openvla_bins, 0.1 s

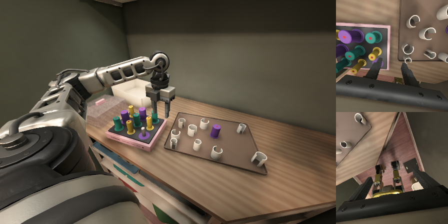R 283 123 110, 0 83 56, 72 39 -58, 110. L -31 3 492, -1 83 55, 86 29 -43, 52. Base. Head 44 34. Camera 433, 0 -83 -56

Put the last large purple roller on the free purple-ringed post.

128 128 128 128 128 128 255 147 130 130 128 128 128 122 128 128 128 128 128
